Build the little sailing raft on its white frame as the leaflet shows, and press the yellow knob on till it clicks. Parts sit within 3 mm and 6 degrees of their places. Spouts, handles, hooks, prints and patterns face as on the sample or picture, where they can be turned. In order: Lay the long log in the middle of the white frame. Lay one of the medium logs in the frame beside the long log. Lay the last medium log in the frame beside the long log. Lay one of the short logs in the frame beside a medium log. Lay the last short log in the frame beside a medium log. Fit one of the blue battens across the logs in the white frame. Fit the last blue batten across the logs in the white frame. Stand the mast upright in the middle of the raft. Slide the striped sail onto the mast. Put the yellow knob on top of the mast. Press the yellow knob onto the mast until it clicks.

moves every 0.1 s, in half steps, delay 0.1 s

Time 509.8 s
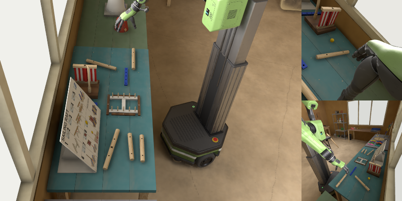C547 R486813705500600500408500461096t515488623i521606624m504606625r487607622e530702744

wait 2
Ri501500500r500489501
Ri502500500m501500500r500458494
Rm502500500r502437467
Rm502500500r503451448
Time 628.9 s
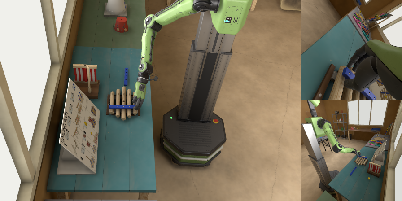C547 R507856576466592480506481402029t515525624i523569626m506568625r489542559e526779672

Rr500499505
hold
hold
hold
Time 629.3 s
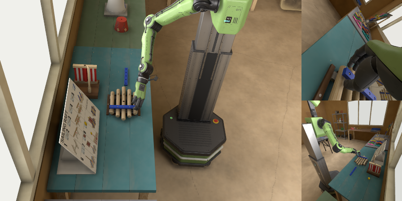C547 R507856576466592480506481402031t515524624i524570626m506570625r490541566e526779672

R500494500e500494500
R500486500e500486500
R500484500e500484500
hold
hold
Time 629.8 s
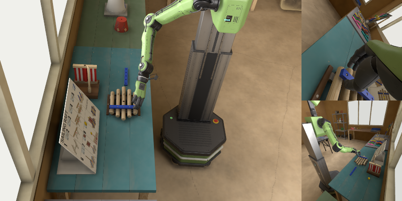C547 R507854576466592480506481402031t515524624i524570626m506570625r490541566e526776672

hold
hold
R494496503
R487492506500500498500
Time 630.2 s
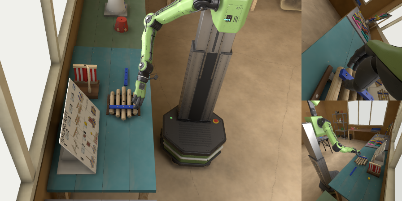C547 R507854576466592480506481402031t515524624i524570626m506570625r490541566e526776672

R477488511499500496500
R468484515499502496500
R460478516501502494500
R460472516501500492500
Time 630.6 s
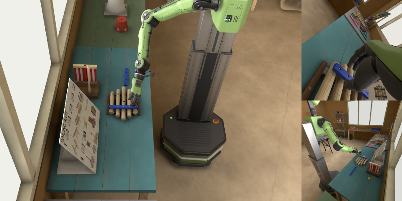C547 R500850579469593480505481402031t515524624i524570626m506570625r490541566e519768672

R462468516501500492500
R462466514503500490500
R463462509504500487500
R467460507506500485500
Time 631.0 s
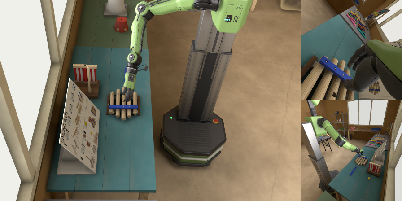C547 R492843582477596482503482402031t515524624i524570626m506570625r490541566e510753669

R474456502510500482500
R481454497511498480500
R493456491515498480500
R500462488517500479500
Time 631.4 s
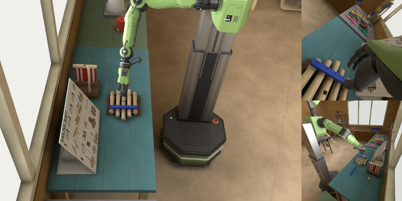C547 R488835582489599489503489401031t515524624i524570626m506570625r490541566e504740662

R506472489514500484500
R507484493509500491500
R504492497505500495500
hold
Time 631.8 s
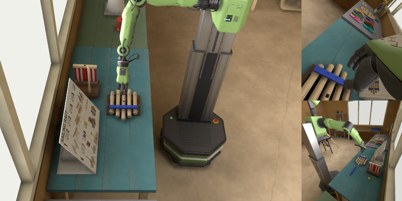C547 R490830580499600498502498400031t515524624i524570626m506570625r490541566e502727651

hold
hold
R500502500
R500508500e500510502
R500522500e500524502
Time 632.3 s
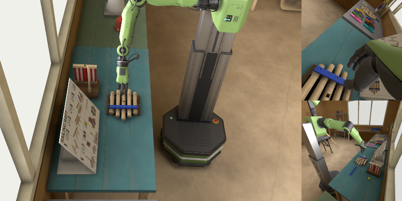C547 R490830580500600498502498400031t515524624i524570626m506570625r490541566e501726650

R500536498e500536502
R500548498e501546504
R500556498e501552510
R500554498e501550508
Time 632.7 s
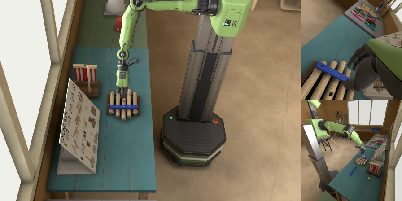C547 R490838581500600498502498400031t515524624i524570626m506570625r490541566e501734650

R499550496e501546504
R499552496e501546504
R499550496e500546502
R499550494e500544502
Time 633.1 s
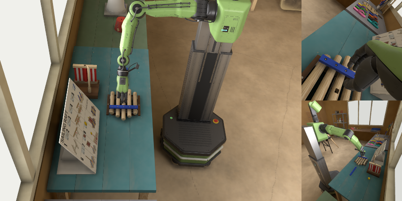C547 R490849581499600498502498400031t515524624i524570626m506570625r490541566e501744651

R499546494e500542498
R499538496e499538494
R499524496e499524494
hold
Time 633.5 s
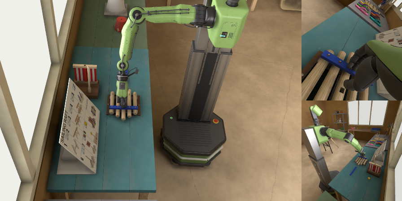C547 R490856579500600497502497400028t515524624i523565624m506568624r490541566e501754649

Ri501505501
Ri501507502m500503502
Rm500504502
Ri501509503m500505503
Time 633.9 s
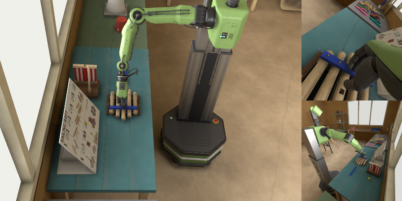C547 R490856579500600497502497400028t515524624i523565624m506567624r490541566e501754649

R499510508i501510503
R499500508i502511503m501505503e500488502
R499484506i502511503m501505503e500472502
R499464504i501508501e499458496
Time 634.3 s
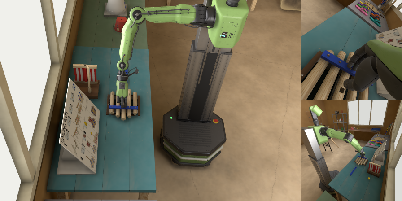C547 R490855580500600497502497400033t515524624i524573626m507571626r490541566e501754650

R502446502i500498499m500500499e499448492
R505442503i499494499m499498498e499450494
R503444506m499497498e499452496
R501450504i499497499e500456500
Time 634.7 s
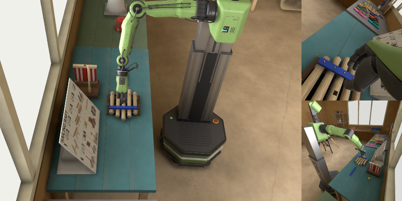C547 R490845580501600498503498400033t515524624i524572626m506571626r490541566e501743649

R501452504m500499500e500456500
R503450506e500458500
R505454505e501460504
R505466505e501468508
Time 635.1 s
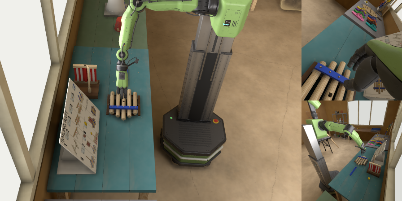C547 R489835580501600499503499400032t515524624i523570625m506570625r490541566e501733649

hold
R498498500
hold
hold
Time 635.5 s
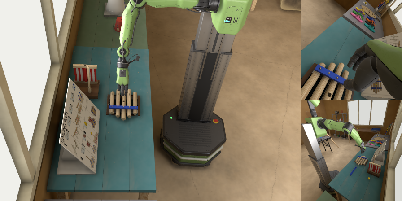C547 R490832580500600498502498400032t515524624i523570625m506570625r490541566e501729650

hold
R502502500498504502500
R502506500494510503500
R502512502492518503500
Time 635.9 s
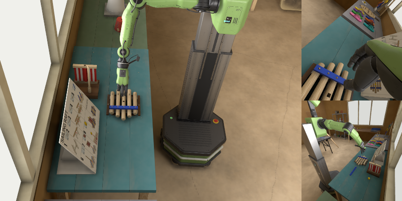C547 R490833580499600497500497400032t515524624i523570625m506570625r490541566e501729650

R504516501491526505500
R508518503491532507500
R512518502491534507500
R518518501491534505500
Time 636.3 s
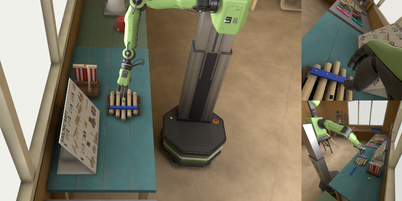C547 R491836581494599492480491403032t515524624i523570625m506570625r490541566e503737657

R523518503492534503500
R529516504494534503500
R535514503496534501500
R541512504498536498500
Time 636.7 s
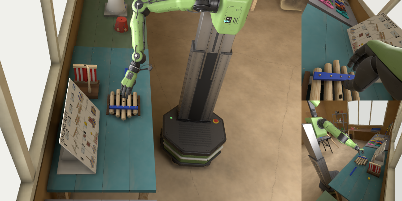C547 R497840581488599489453485413032t515524624i523570625m506570625r490541566e509753668

R547508503499536496500
R555506504501534496500
R561504505503534493500
R563500505505532491500
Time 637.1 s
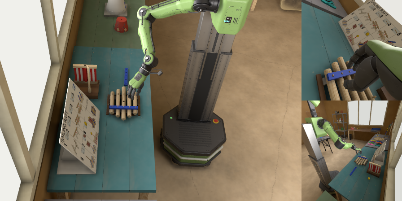C547 R509842582489599492431487429032t515524624i523570625m506570625r490541566e518769672

R563498505505528491500
R549498503505520491500
R533498501503514493500
R516500502
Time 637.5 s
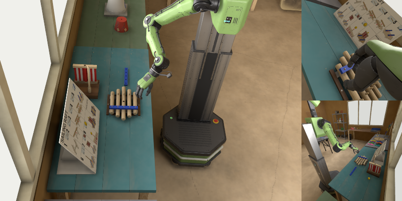C547 R519841583494600496420493440032t515524624i523570625m506570625r490541566e525778672

R506500501
hold
hold
B500500499
R500500500 B501500493
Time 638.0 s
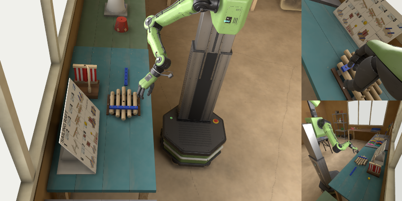C547 R520841583495600497419494441032t515524624i523570625m506570625r490541566e527780671

B502500480
B503500466
R498500502 B504500453
B505500442
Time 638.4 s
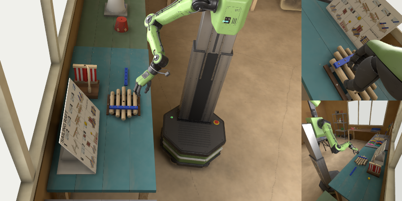C547 R514841590495600497415494447032t515524624i523570625m506570625r490541566e527780676

B506500434
B507500429
R500500502 B507500427
B507500426
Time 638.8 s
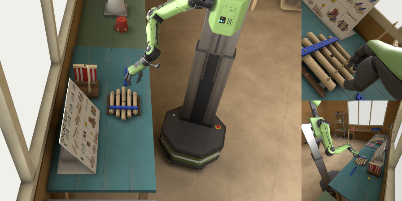C547 R499841616494600498405494468032t515524624i523570625m506570625r490541566e532779698

R500498500 B506500429
B506500435
B505500443
B505500454
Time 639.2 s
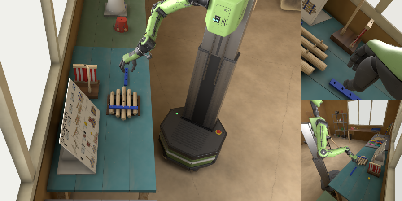C547 R492841638494600499401494486032t515524624i523570625m506570625r490541566e537779711

R500500498 B503500466
B502500480
R500500498
hold
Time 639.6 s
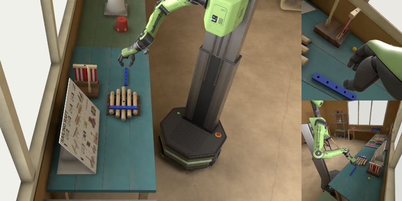C547 R489841649494600500400494495032t515524624i523570625m506570625r490541566e543779720

hold
hold
hold
hold
R500502500
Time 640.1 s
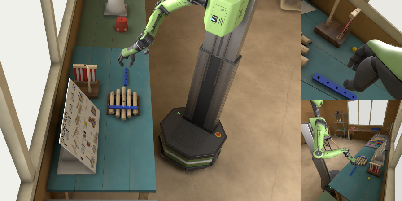C547 R489841649494600500400494494032t515524624i523570625m506570625r490541566e543780719

R500514500e500514500
R500530500e500530500
R502542500e502542500
R502546500e502546500
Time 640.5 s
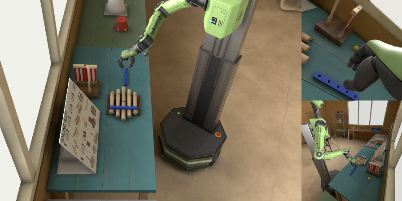C547 R489846649494600500400494494032t515524624i523570625m506570625r490541566e543783719

R502542500e500544500
R502528498e498532500
R500512498
hold
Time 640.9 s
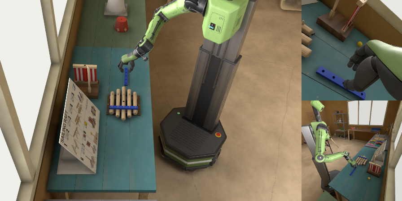C547 R489854649494600500400494494032t515524624i523570625m506570625r490541566e543792719

hold
hold
hold
R501506504
R501514506500500498500
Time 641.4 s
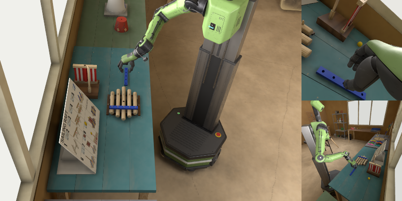C547 R489854649494600500400494494032t515524624i523570625m506570625r490541566e543792719

R501522510500502498500
R499530510499502496500
R499534510
R499532506499500496500
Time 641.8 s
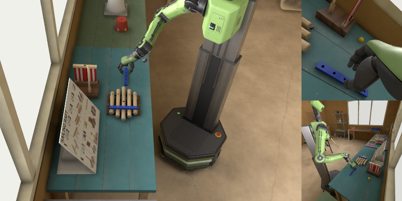C547 R489860651497600500400497495032t515524624i523570625m506570625r490541566e545794719

R501528504
R500524502502500498500
R500520500502500498500
R500516500500500498500
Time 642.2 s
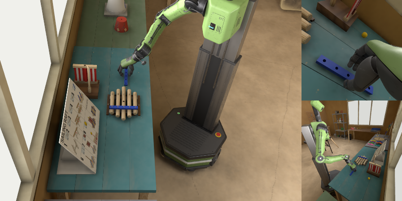C547 R489865652499600500400499495032t515524624i523570625m506570625r490541566e547796717

R500510500
R500506500
hold
hold
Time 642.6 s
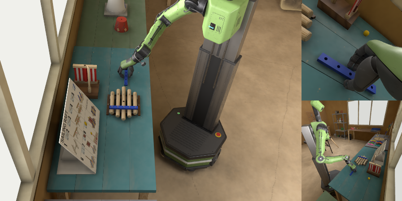C547 R489867652500600500400500495031t515524624i523570625m506570625r490541566e548797716

Rt500504500i500496500m500495500
hold
Rt500504500i500496500m500495500
Rt501505500i500496500m500495500
Rt501505500i500496500m500495500
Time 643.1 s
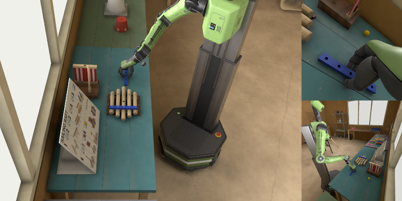C547 R490867651500600500400500495025t514525624i523566625m506565625r490541566e548797716

Rt501506500i500496500m500495500
Rt501507500i500496501m500495500
Rt501507499i500496500m500495499
Rt501503499i500494500m500500499
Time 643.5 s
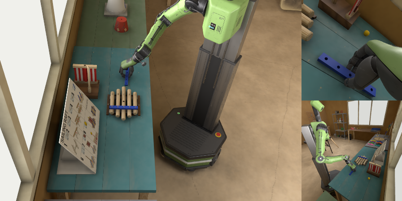C547 R490867651500600500400500495018t514527625i524561626m506559626r490541566e548797716

Rt501507499i500498499m500498499
Rt502511498i499497499m500496499r500500499
Rt502516496i499496498m500494498r500500497
R494500503t502516496i499495498
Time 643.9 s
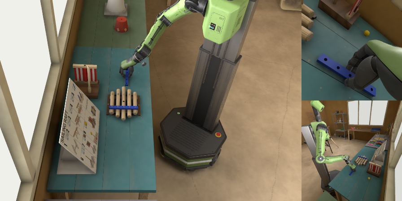C547 R490867651500600500400500495017t514527625i523559626m506559626r490541565e548797716

R492496503m499494497r500500497
R494482501500502502500i499494498m499493497r500500497
R498462500501500504500
R498448500501498508500r500501497
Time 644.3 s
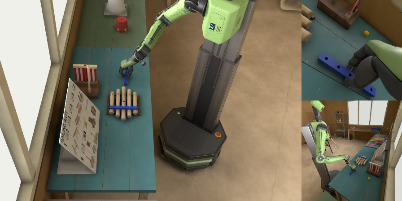C547 R489866651499600500400499496016t514529625i524560625m506559626r490541561e547797717

R496444501499494510500
R488454502501484510500
R480470505503474510500r500501497
R477482505503468510500
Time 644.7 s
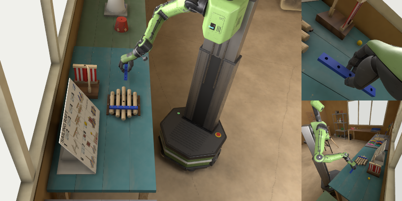C547 R487854652491600501401492487016t514529625i524560625m506559626r490542558e539785723

R478488503503464508500
R482492501503462506500
R486494500503462506500
R490494499505462503500
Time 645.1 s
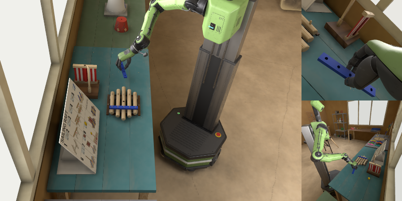C547 R483852652486599500409487460016t514529625i524560625m506559626r489543556e532773727

R495494497504462501500
R499494496504462499500
R503494495504462499500
R507494495504462497500
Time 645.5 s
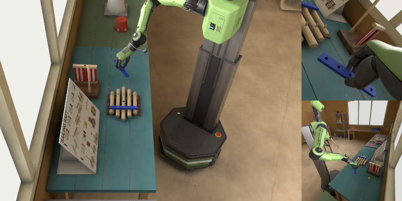C547 R482850652485599499422487438016t514529625i524560625m506559626r489543556e526765727

R511494494503462495500
R513496494503462495500
R518496495503464495500
R521496495505464493500
